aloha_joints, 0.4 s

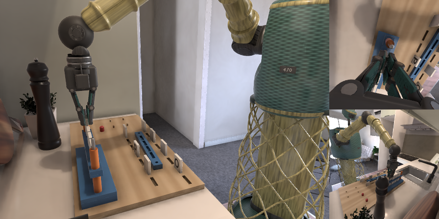R joints 124 -5 -27 76 31 -56 88, 890 -380 164, 0 0 -100, -88 47 0, 7. Torso joints 730. Base. Camera 1230 186 381, -74 -60 -30, -63 78 0
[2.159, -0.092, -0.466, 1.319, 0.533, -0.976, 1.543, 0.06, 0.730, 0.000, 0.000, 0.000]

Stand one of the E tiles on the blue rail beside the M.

[2.150, -0.089, -0.464, 1.313, 0.536, -0.981, 1.550, 0.00, 0.730, 0.000, 0.000, 0.000]
